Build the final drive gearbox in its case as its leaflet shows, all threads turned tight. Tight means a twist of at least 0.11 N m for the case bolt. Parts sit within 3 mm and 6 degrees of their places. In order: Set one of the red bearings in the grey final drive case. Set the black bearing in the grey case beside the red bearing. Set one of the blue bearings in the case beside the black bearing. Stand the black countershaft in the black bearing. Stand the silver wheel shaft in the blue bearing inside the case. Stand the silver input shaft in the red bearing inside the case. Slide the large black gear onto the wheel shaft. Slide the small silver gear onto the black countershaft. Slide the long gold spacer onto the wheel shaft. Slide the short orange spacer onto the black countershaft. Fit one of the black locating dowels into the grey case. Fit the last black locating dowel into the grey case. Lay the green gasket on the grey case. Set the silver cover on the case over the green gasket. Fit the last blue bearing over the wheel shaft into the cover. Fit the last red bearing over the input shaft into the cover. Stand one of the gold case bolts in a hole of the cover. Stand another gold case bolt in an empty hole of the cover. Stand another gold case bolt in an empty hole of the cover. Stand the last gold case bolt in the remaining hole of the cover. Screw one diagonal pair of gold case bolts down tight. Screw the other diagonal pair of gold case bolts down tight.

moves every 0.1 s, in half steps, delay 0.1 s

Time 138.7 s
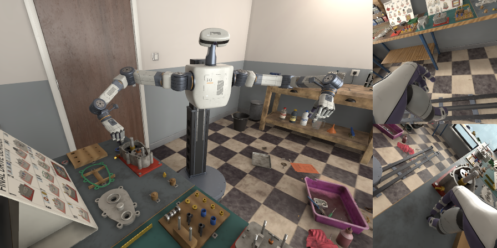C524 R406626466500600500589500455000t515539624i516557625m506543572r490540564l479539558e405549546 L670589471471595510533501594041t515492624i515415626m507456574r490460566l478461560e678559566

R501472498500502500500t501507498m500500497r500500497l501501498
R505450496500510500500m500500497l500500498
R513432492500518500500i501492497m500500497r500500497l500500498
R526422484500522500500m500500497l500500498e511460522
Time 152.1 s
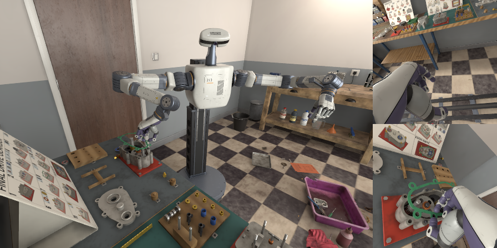C524 R453609433493600499400493494005t518533606i518560608m506545565r490542558l478542552e415546481 L670590471471595509533501594041t515492624i515415626m507456574r490460566l478461560e678560566

R501532503
hold
hold
hold
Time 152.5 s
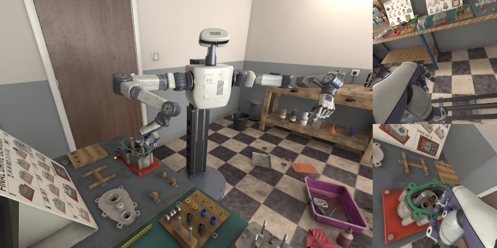C524 R453614434493600500400493493005t518533606i518560608m506545565r490542558l478542552e416548480 L670589471471595510533501594041t515492624i515415626m507456574r490460566l478461560e678560566

R498500499502498497500
R496500499505496493500
R496500499505496493500
R497502501503496492500
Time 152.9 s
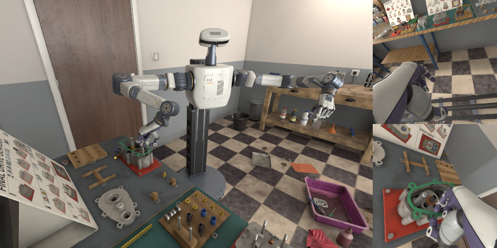C524 R453614434496600502400496492005t518533606i518560608m506545565r490542558l478542552e416548481 L670589471471595510533501594041t515492624i515415626m507456574r490460566l478461560e678560566

R497506501
R497512501501498498500
R500516500
R501516498
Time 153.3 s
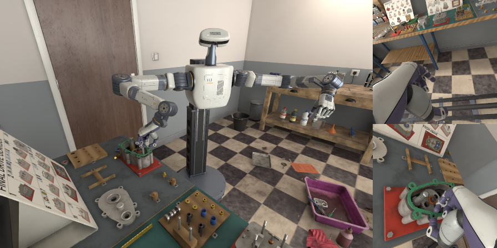C524 R453616434498600503401499490005t518533606i518560608m506545565r490542558l478542552e414550483 L670589471471595510533501594041t515492624i515415626m507456574r490460566l478461560e678560566

R500510500
hold
hold
R500500500
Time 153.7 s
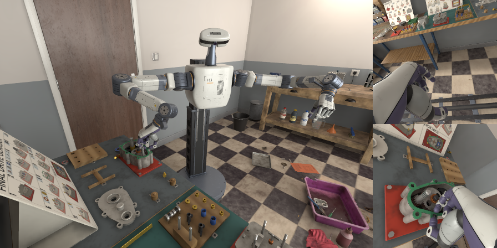C524 R453618434498600503401499490005t518533606i518560608m506545565r490542558l478542552e415550482 L670589471471595510533501594041t515492624i515415626m507456574r490460566l478461560e678560566

hold
Rt499501499i500496498
Ri500499500
Rt500499500i500501500
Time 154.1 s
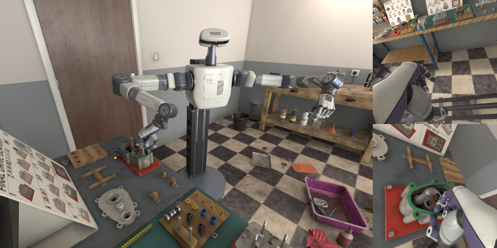C524 R453618434498600503401499490005t518533606i518560608m506545565r490542558l478542552e415550482 L670589471471595510533501594041t515492624i515415626m507456574r490460566l478461560e678560566

Rt501496501i500503500
Rt501495500i500505500
Rt500497500
Ri500503500m500499503r500500502l500500502
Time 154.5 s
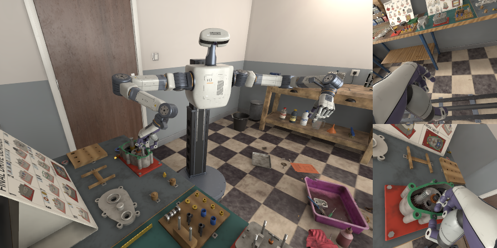C524 R453618434498600503401499490011t518528607i518563609m506545565r490542558l478542552e415550482 L670589471471595510533501594041t515492624i515415626m507456574r490460566l478461560e678560566

Rm500499505r500500504
Rm500500506r500499503l501498504
Ri500500499m500500506r500500502l500499503
R500498500r500500502
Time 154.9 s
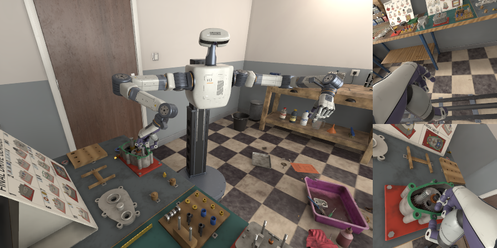C524 R453618434498600503401499490011t518528606i518565608m506544570r490541561l478540555e415550482 L670589471471595510533501594041t515492624i515415626m507456574r490460566l478461560e678560566

R500488500r500500502l500500502
R500478500m500500501r500500502
R500464500m500500501r500500502
R500460500r500500502l500500501
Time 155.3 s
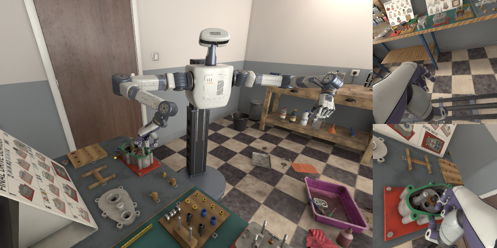C524 R453614434498600503401499490011t518528606i518565608m506544574r490541564l478540558e414550483 L670589471471595510533501594041t515492624i515415626m507456574r490460566l478461560e678560566

R500472500
Rr500499501
Rr500499501
Rl501499501
R501500498
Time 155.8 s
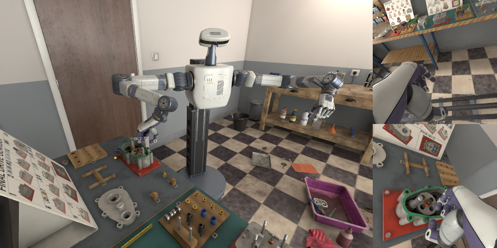C524 R453610434498600503401499490011t518528606i518565608m506544574r490540566l478540559e414549484 L670589471471595510533501594041t515492624i515415626m507456574r490460566l478461560e678560566

R505500496 B499500498
R510500492500498500500 B499500496
R517500490 B498499493
R523500484500496500500 B497499490
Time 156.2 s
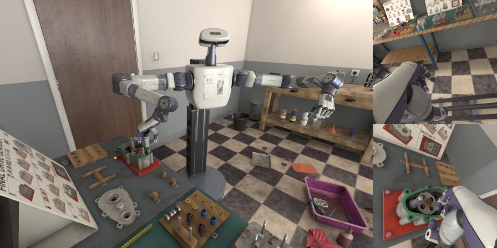C524 R453610434498600503401499489011t518528606i518565608m506544574r490540566l479539559e414549483 L669589470471595510534501594041t515492624i515415626m507456574r490460566l478461560e678560566

R527500478500494500500 B496499487
R534500475500494500500 B496498485
R541500472500494500500 B496497482
R543500469500492500500 B495497481
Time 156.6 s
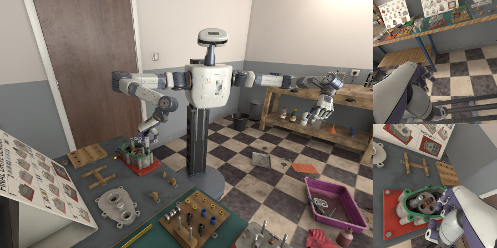C524 R453610434498600503401498490011t518528606i518565608m506544574r490540566l479539559e414546482 L664589466471595511538501593041t515492624i515415626m507456574r490460566l478461560e677560562

R547500467500490500500 B494498479
R551498467500490500500 B494497478
R554498467498490499500 B494496476
R551500465499492497500 B494497476
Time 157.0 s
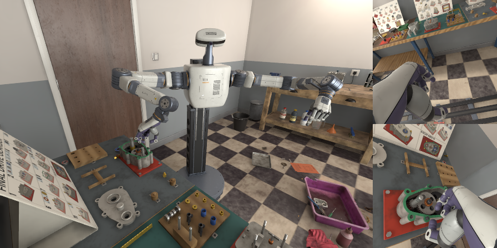C524 R453610434498600503401498489011t518528606i518565608m506544574r490540566l479539559e415542481 L656589460472595513543501590041t515492624i515415626m507456574r490460566l478461560e674560555

R551502465501492498500 B494497476
R555500465500490500500 B494496477
R554500467500490500500 B494496478
R549500471500492500500 B495496479
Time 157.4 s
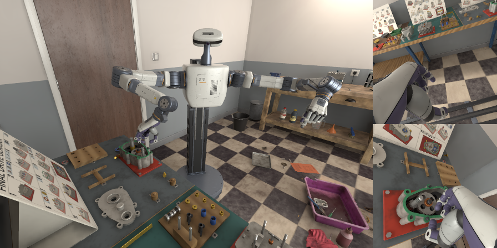C524 R453610434498600503401499490011t518528606i518565608m506544574r490540566l479539559e416540482 L646589454473595515549501587041t515492624i515415626m507456574r490460566l478461560e671560547

R546500471500492500500 B496497479
R541500472500492500500 B496497482
R536500476500492500500 B496497484
R531498480 B496498487
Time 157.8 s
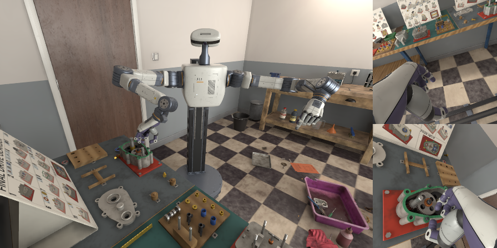C524 R453610434498600504401499490011t518528606i518565608m506544574r490540566l479539559e417539483 L637589449474595516554501584041t515492624i515415626m507456574r490460566l478461560e668560540

R525500485498496499500 B497498489
R518500491 B499498492
R510502492500498500500 B499499495
hold
